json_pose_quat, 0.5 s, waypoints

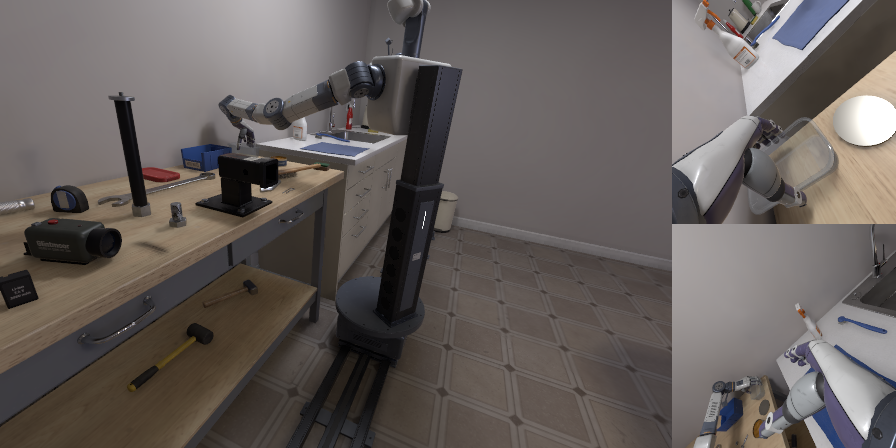R 509 -93 1326, -1 94 -34, 98 -6 -21, 96, tips 15 -12 123, 21 106 124, 4 106 125, -13 107 122, -28 104 102. L 651 464 935, 7 5 -100, -54 84 0, 85, tips 15 5 125, 21 -96 125, 4 -94 125, -13 -96 121, -28 -94 108. Base. Camera -944 962 1229, 76 -52 -39, -54 -84 8
{"right": {"position": [0.509, -0.093, 1.326], "rotation": [0.454, -0.636, -0.513, -0.356], "gripper": 0.096, "thumb": [0.015, -0.012, 0.123], "index": [0.021, 0.106, 0.124], "middle": [0.004, 0.106, 0.125], "ring": [-0.013, 0.107, 0.122], "little": [-0.028, 0.104, 0.102]}, "left": {"position": [0.651, 0.464, 0.935], "rotation": [0.041, -0.279, 0.959, 0.013], "gripper": 0.085, "thumb": [0.015, 0.005, 0.125], "index": [0.021, -0.096, 0.125], "middle": [0.004, -0.094, 0.125], "ring": [-0.013, -0.096, 0.121], "little": [-0.028, -0.094, 0.108]}, "base": [0.000, 0.000, 0.000]}

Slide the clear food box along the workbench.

{"right": {"position": [0.508, -0.093, 1.326]}, "left": {"position": [0.615, 0.510, 0.935], "rotation": [0.042, -0.295, 0.954, 0.014], "gripper": 0.070, "thumb": [0.015, -0.010, 0.126], "index": [0.021, -0.089, 0.127], "middle": [0.005, -0.090, 0.125], "ring": [-0.012, -0.093, 0.122]}}
